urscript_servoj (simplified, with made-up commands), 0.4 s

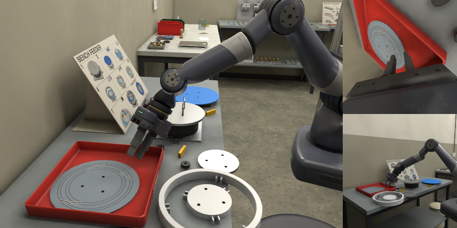R joints -34 52 65 36 35 33, 575 442 50, 25 57 -79, -32 -72 -62, 24. Torso joints 455. Camera 216 1001 479, 37 -83 -42, -91 -42 1
servoj([-0.5987, 0.9158, 1.1262, 0.6232, 0.6032, 0.5818])
rq_move(200)
set_torso([0.455])

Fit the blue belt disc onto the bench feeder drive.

servoj([-0.5954, 0.8971, 1.1307, 0.6124, 0.6173, 0.5926])
